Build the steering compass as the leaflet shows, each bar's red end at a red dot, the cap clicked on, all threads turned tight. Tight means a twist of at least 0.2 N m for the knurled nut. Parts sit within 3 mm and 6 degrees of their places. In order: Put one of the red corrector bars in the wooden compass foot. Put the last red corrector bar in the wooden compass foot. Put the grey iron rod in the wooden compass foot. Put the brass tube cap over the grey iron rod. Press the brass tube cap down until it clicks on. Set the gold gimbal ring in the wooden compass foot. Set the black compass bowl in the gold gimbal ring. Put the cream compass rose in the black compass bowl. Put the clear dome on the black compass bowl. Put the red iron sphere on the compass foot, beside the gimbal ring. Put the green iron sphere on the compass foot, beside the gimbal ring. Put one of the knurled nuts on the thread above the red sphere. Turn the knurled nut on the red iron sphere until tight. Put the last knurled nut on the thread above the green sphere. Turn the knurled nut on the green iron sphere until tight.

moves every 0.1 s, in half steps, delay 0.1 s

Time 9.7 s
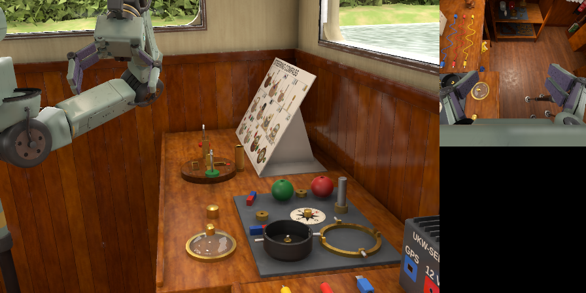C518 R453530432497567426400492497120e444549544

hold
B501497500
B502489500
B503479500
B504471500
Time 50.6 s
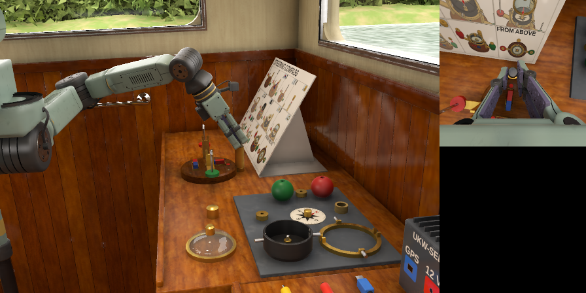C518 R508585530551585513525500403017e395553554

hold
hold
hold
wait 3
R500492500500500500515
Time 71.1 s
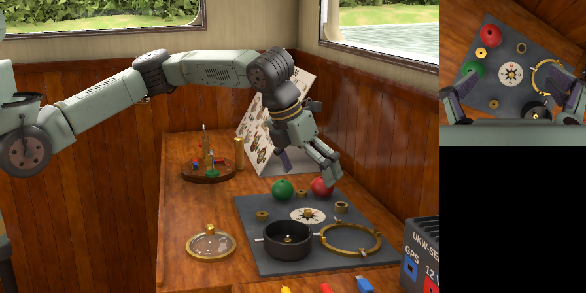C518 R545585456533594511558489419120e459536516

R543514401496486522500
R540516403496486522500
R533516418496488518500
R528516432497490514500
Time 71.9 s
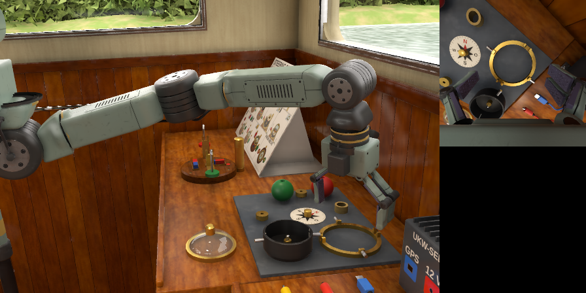C518 R557591429509599510570501428120e477543474

hold
hold
R502508502
R502520502
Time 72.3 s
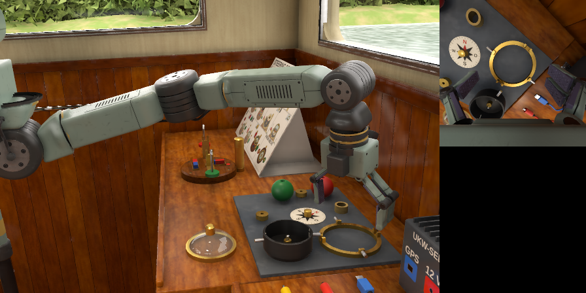C518 R557592429510599510570500428120e477543475

R504538502
R504550502
R504552502498500498500
R502546502
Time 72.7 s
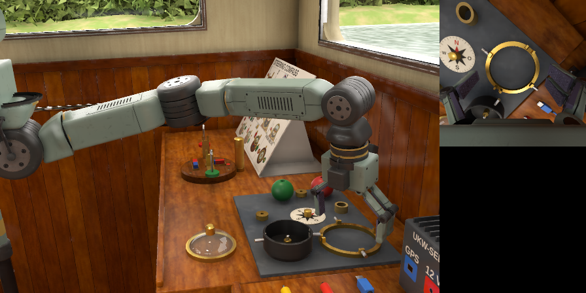C518 R557600430510599510570500428120e478546476

R500528500
R500516500
R500506500
hold
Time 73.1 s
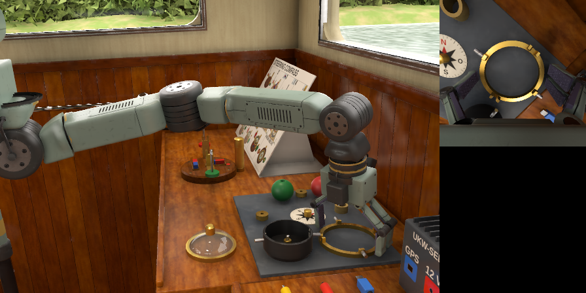C518 R558605430511599509569499428120e478549478

R500500500
hold
R500500500500500500484
hold
hold
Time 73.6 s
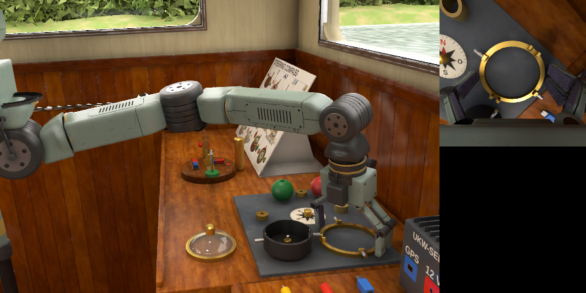C518 R558606430511599509569499428118e478550478

hold
hold
hold
hold
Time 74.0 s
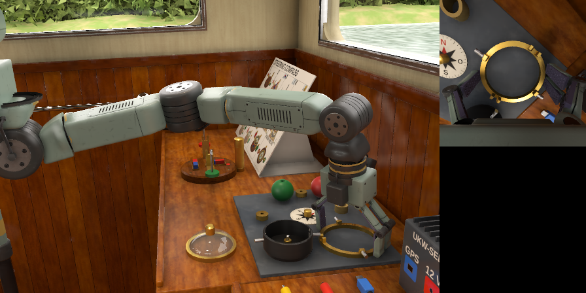C518 R558606430511599509570499428114e478550478

hold
R500492500
R498480502
R493454509
R484436525
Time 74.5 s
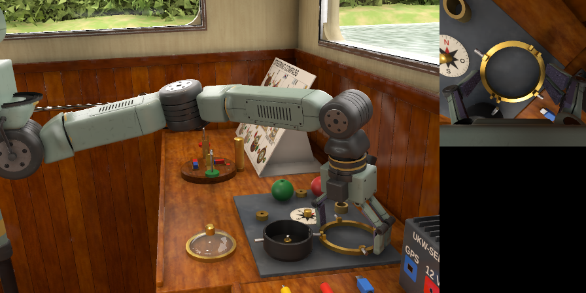C518 R557603430511599509569499428114e478549478

R466438551
R447454576500500502500
R436466595
R434470597
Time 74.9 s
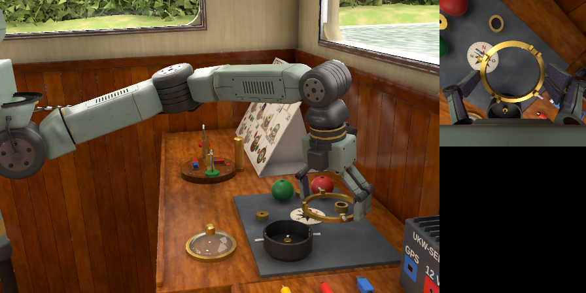C518 R549592442511599509569499428114e474542490

R434472595e449484600
R436472595
R436470597
R434470597
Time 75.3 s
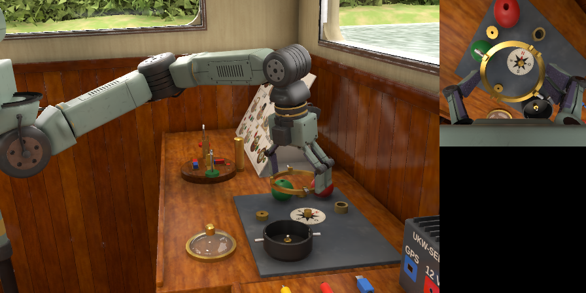C518 R535586461511599509569499428114e463538512

R434470595502500502500
R434472595
R434470597
R436472595
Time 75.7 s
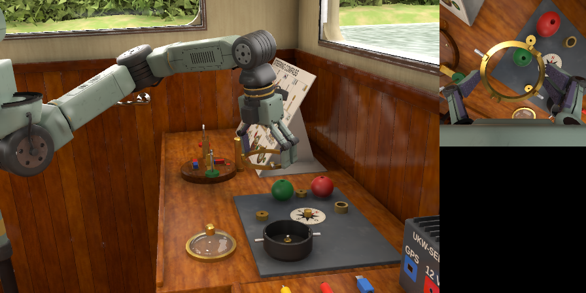C518 R522580480511599510569499428114e447534528

R436472595e419502557
R436472595
R434470597
R433470599
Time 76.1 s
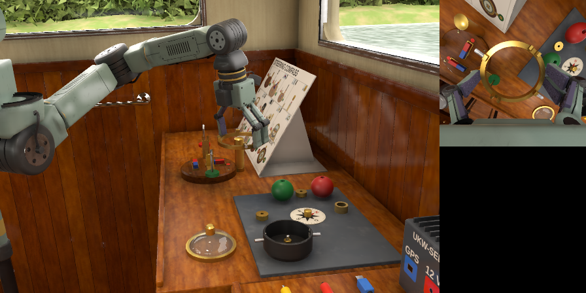C518 R508575499511599510569500428114e429534540

R436470597
R436476595
R438496589
R445522580
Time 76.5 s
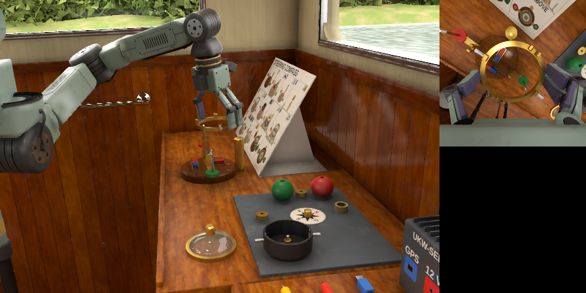C518 R494569519511599510569500428114e410534547

R466550551
R486564523e477544516
R498554504500500500500e495534510
R500530500
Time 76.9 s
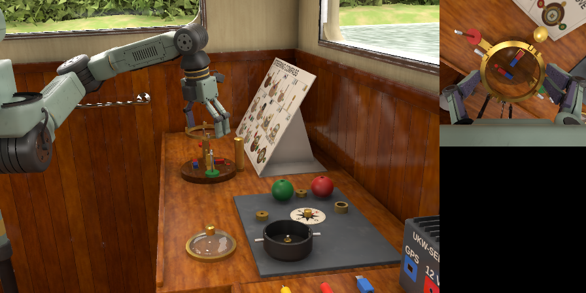C518 R488580528511599510569500428114e399541551

hold
hold
hold
R500500500
R500504502500498500500
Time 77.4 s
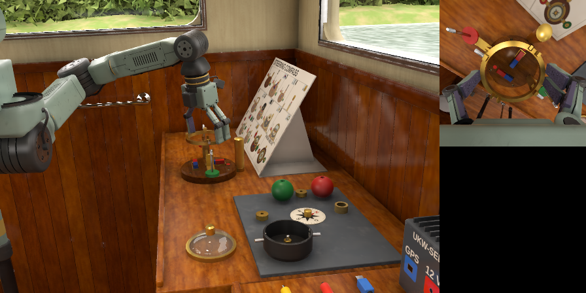C518 R488582528511599510569499428114e399544552

R500508502
R500510502
R500510500
R498510500
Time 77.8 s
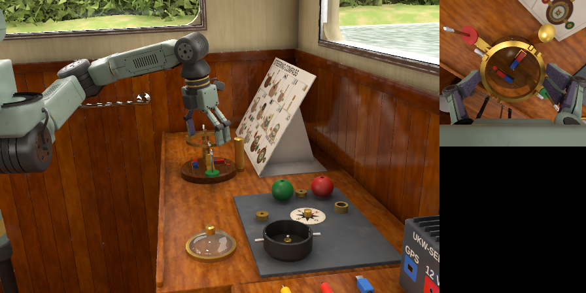C518 R488584528511599510570499429114e399544552

R498510500
R500510500
R500510500
R500510500
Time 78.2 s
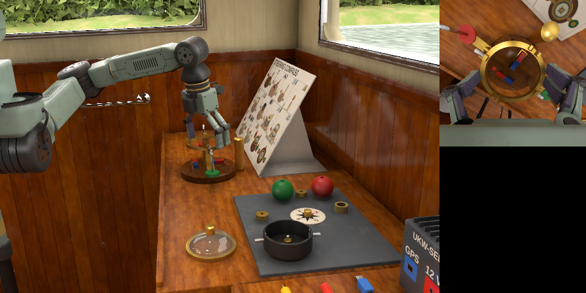C518 R488586528511599510570499429114e398546552

R500510500
R500510500
R500510500
R500512500
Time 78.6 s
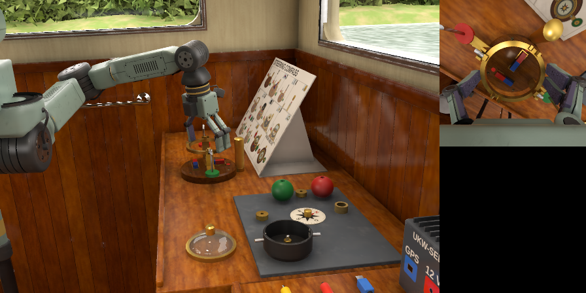C518 R488588528511599510570499429114e398547553

R500508500
hold
hold
R500502500500500500510
hold
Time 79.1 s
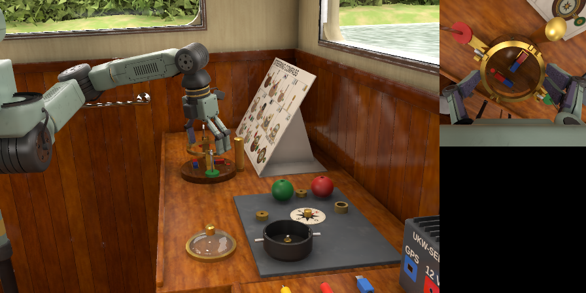C518 R488590528511599510570499429114e398547553

hold
hold
hold
hold
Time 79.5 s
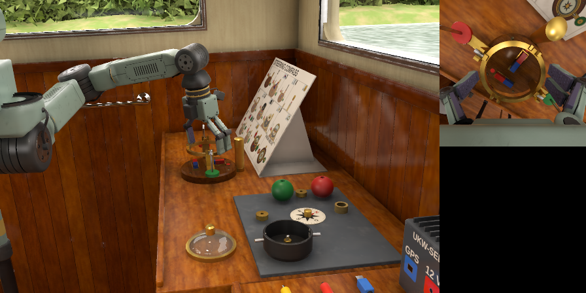C518 R488590528511599510570499429120e398548553

R500492500
R500480498
R503460488502504496500
R508446473503508494500
R521456442505516488500
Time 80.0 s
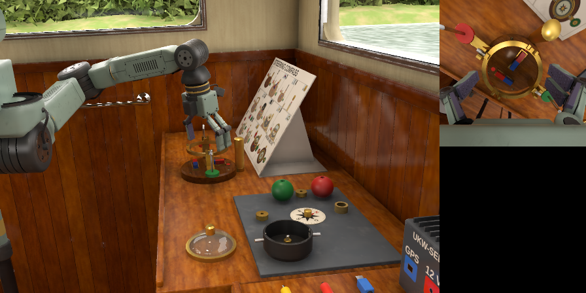C518 R488586528512599510569499428120e398546552

R532478412508524483500
R537496393510530479500
R539498391510530477500
R539500391510530477500e553498488
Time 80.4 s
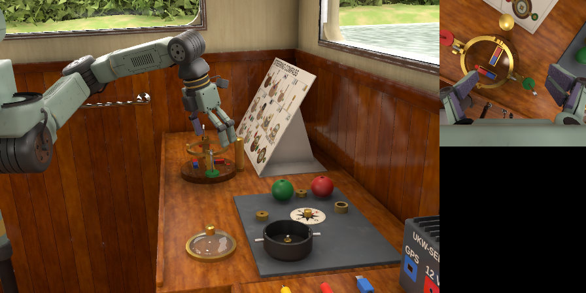C518 R494580512524596513558496418120e404542551

R537500393508530477500e555502487
R537500393508532479500e560496481
R537500393508532481500e564492475
R537500395507530485500e569492472
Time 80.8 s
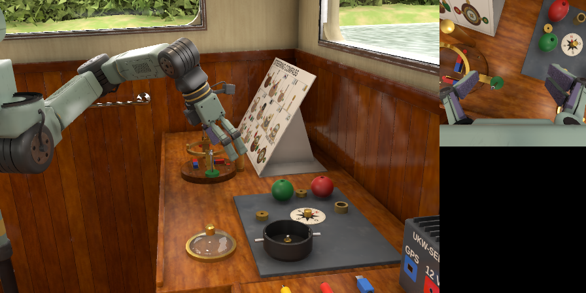C518 R502580490542590512538495407120e416541548

R537500391505530488500
R535500391503530492500
R535500391502532498500
R535500395502532502500
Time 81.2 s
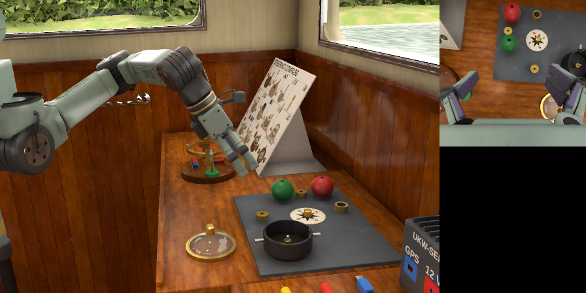C518 R509580470550586508520497402120e432538540

R535500393502530504500
R535500393502530504500
R535500393502530504500
R535502395502530504500
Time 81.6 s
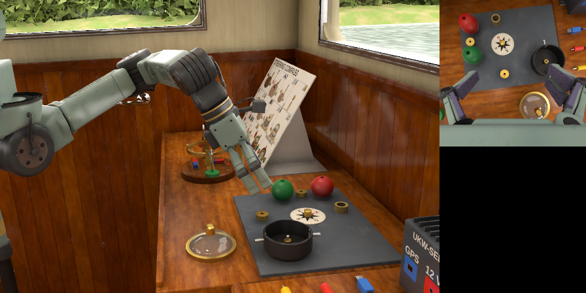C518 R517580448549587498498499400120e448537528

R533504398502530504500
R525518418502524504500
R519532443500516502500
R510532475500508500500
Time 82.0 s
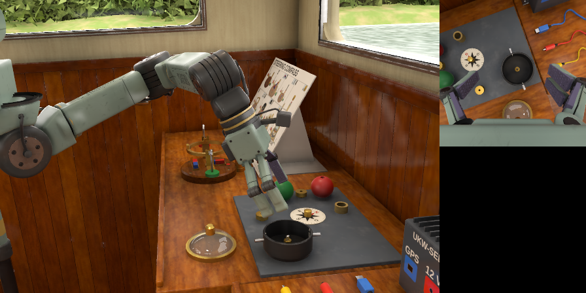C518 R524582425544589489475501403120e461538514

R505522492
R498510500
hold
hold
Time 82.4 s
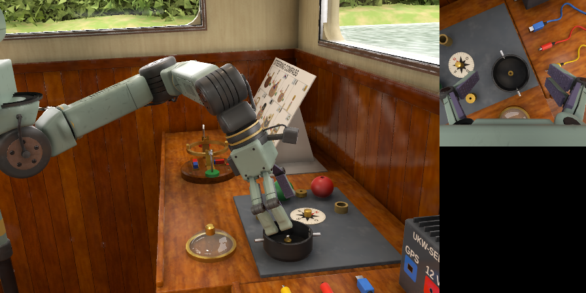C518 R526587422544589488472501404120e463540512

hold
R502504502498500500485
R502512504
R503524506498498500500
R503532506
